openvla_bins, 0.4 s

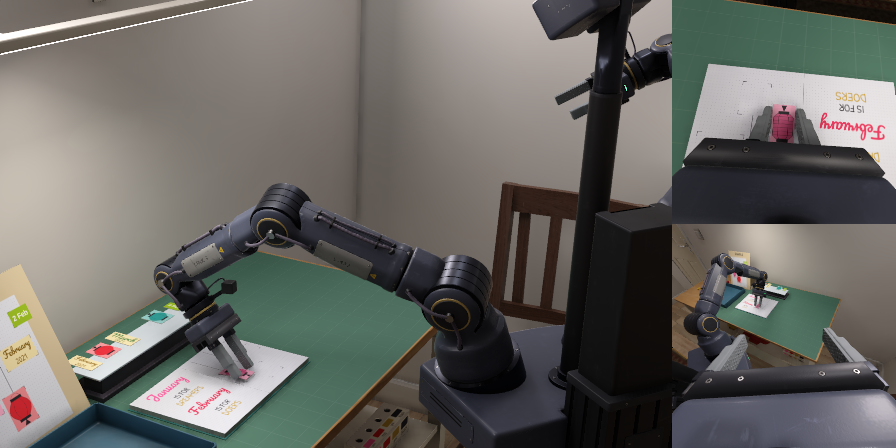R 478 -243 2019, -89 44 12, -5 -36 93, 110. L -187 282 1938, 57 82 1, -44 31 -84, 33. Base. Camera 984, 2 -94 -35

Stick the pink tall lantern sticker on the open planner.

128 128 128 128 128 128 255 128 129 128 128 128 128 112 128 128 128
